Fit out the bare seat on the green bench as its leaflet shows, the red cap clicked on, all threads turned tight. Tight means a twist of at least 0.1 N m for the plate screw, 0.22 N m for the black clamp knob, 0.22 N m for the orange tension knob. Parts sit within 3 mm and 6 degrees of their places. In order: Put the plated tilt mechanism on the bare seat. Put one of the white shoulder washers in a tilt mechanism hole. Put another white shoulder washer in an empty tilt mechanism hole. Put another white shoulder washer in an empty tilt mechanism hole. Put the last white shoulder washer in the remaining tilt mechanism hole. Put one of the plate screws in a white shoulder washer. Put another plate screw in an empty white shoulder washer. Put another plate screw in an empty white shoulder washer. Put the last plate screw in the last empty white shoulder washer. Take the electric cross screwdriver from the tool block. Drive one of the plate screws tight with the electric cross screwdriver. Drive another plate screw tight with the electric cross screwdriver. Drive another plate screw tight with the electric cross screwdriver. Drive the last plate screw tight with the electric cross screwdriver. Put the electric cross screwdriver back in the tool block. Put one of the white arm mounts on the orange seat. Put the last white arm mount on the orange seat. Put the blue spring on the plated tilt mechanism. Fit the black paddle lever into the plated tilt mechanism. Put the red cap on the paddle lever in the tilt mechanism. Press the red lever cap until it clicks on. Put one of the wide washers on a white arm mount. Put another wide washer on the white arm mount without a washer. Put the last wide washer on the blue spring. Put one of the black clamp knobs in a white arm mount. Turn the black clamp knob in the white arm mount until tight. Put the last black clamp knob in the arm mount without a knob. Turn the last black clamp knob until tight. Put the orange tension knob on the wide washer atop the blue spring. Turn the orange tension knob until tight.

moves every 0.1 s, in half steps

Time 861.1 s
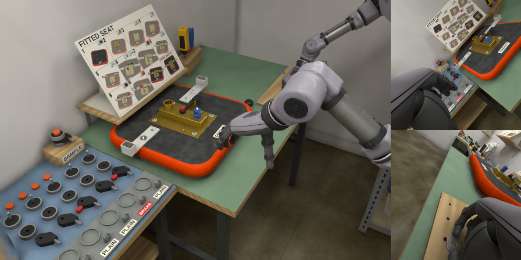C538 R601723587498600497425497433010t515526608i522560610m505543574r489540566l473538559e677620597 L526641409494600494572500430096t515512623i526395624m505394625r484394622l460398603e614632381

Rt500502500i500498499m500500498r500500498l500500499
Rm500500497r500500497l500500497
Rm500500497
Ri500498499m500500497r500500497
Rm500500497r500501498l500501498
R500502500
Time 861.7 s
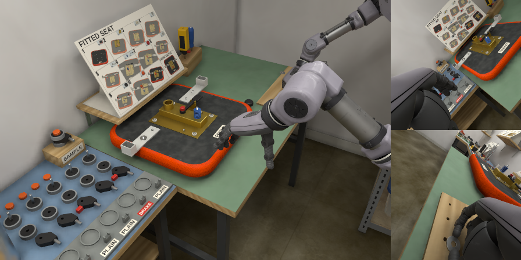C538 R601723587498600497425497433010t515527608i522561609m505544570r489540562l473538556e677620597 L526641409494600494572500430096t515512623i526395624m505394625r484394622l460398603e614632381

R500494500
R498484500
R492470499500502500500t501503499i500496499r500500499
R480460499500504500500
R449454499500510500500
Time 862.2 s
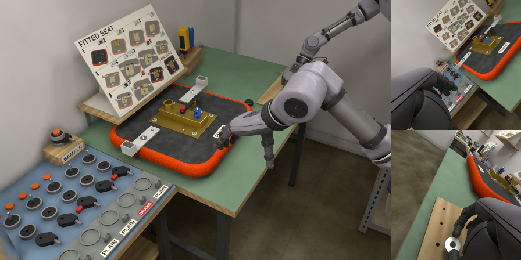C538 R599717587498600497424497435010t515527609i522560610m505543569r489541561l473539555e677616600 L526641409494600494572500430096t515512623i526395624m505394625r484394622l460398603e614632381

R418454496500516500500
R400460495500520502500
R395466494500522502500
R389470495500524500500
R389476495500524500500
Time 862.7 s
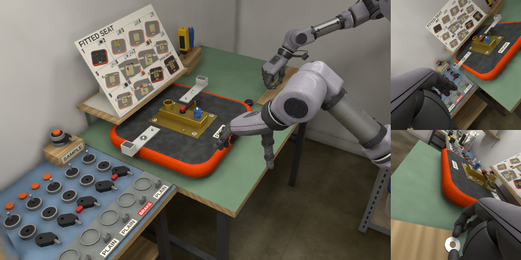C538 R573707586498600497414497450010t516527609i522560610m505543569r489541560l473539555e668626596 L526641409494600494572500430096t515512623i526395624m505394625r484394622l460398603e614632381

R388478495500524502500
R388480495500522502500
R389484495502522500500
R386484495502524500500
R385484493500524502500
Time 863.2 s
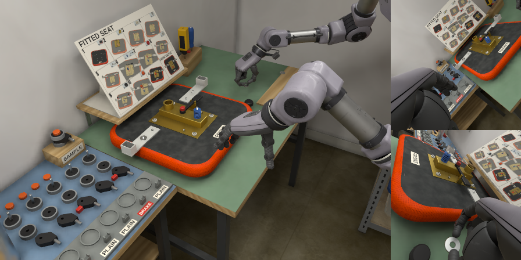C538 R543702585497600497405497469010t516527609i522560610m505543569r489541560l473539555e645641581 L526641409494600494572500430096t515512623i526395624m505394625r484394622l460398603e614632381

R388486495502522502500
R390490497502522500500
R386490495502524500500
R386490495502524502500
R388494495502524502500
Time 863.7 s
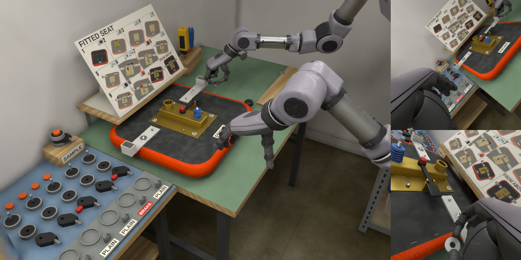C538 R512698584497600498401497491010t516527609i522560610m505543569r489541560l473539555e615643567 L526641409494600494572500430096t515512623i526395624m505394625r484394622l460398603e614632381

R400498497502522500500
R412500497502518502500
R439506498502512502500
R465508500502508502500
R484508501
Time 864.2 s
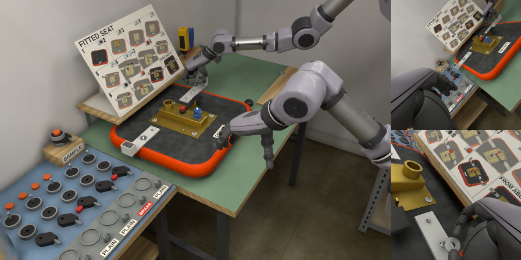C538 R492698583496600499400496505010t516527609i522560610m505543569r489541560l473539555e593634559 L526641409494600494572500430096t515512623i526395624m505394625r484394622l460398603e614632381

R492506499
hold
hold
R500500502500502500500
R500500502
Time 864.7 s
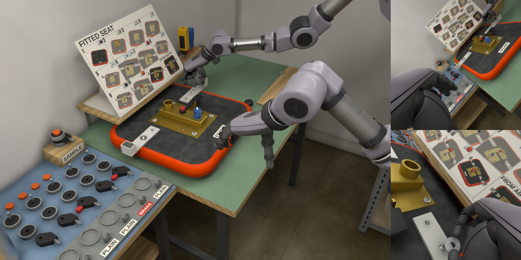C538 R491699583496600499400496506010t516527609i522560610m505543569r489541560l473539555e592634559 L526641409494600494572500430096t515512623i526395624m505394625r484394622l460398603e614632381

hold
R500504500
R495516497
R490528492
R493528493
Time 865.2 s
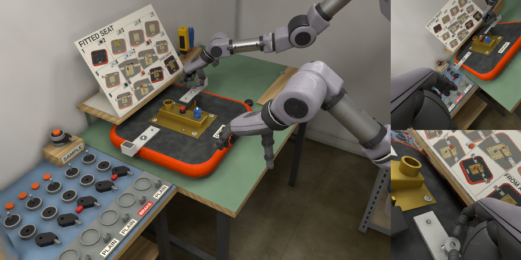C538 R490702583496600499400496506010t516527609i522560610m505543569r489541560l473539555e589632558 L526641409494600494572500430096t515512623i526395624m505394625r484394622l460398603e614632381

R497522496
R502518500
R502516500
hold
hold
